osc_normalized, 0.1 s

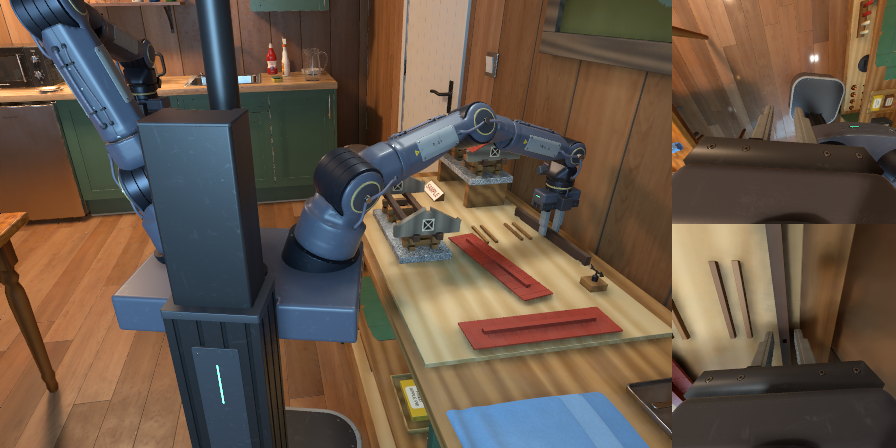R 388 -734 36, 0 0 -100, 31 -95 0, 29. L 316 326 283, 0 0 -100, 0 -100 0, 29. Base. Camera -772 -266 610, 89 10 -44, 10 -99 -1

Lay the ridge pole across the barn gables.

[0.000, 0.000, 0.000, 0.000, 0.000, 0.000, 0.96, 0.000, 0.000, 0.000, 0.000, 0.000, 0.000, 0.47, 0.000, 0.000, 0.000]
